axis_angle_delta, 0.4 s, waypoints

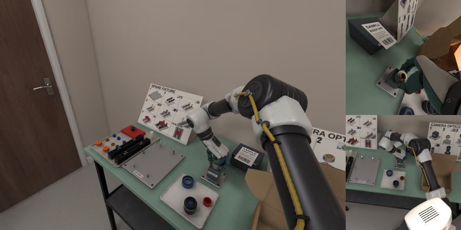R 435 -476 942, -1 0 -100, -88 -48 1, 26, tips 16 28 124, 24 70 125, 7 68 125, -10 43 56, -22 42 51. Base. Camera 113 -51 1419, 76 -46 -45, -50 -86 4

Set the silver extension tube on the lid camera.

position: 0.1 -0.3 -0.2; rotation: 0.00 -0.01 -1.00 47.4; gripper: 1.2; thumb: 0.4 2.6 -1.0; index: -0.2 -1.6 -0.5; middle: 0.0 -1.2 -0.4; ring: 0.0 -0.1 0.0; little: 0.1 -0.1 0.0
base: 0.0 0.0 0.0
